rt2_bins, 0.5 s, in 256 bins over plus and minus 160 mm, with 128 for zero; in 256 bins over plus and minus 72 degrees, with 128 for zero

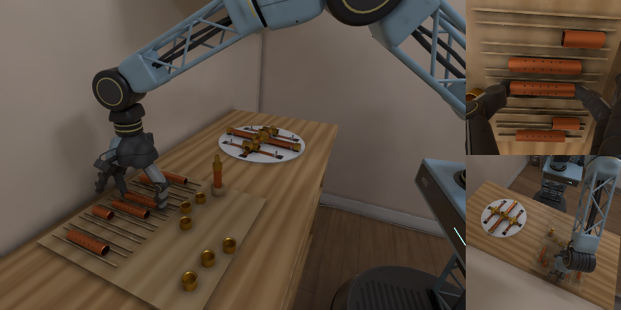R 876 184 33, 1 1 -100, 99 -15 1, 99, tips 0 -64 176, 30 115 165, 0 59 178, -30 114 166. Base. Camera 498 631 437, 25 -85 -47, -96 -29 1

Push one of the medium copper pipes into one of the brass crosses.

0 112 74 153 128 128 125 114 128 128 129 128 118 134 128 128 128 128 118 133 128 128 128
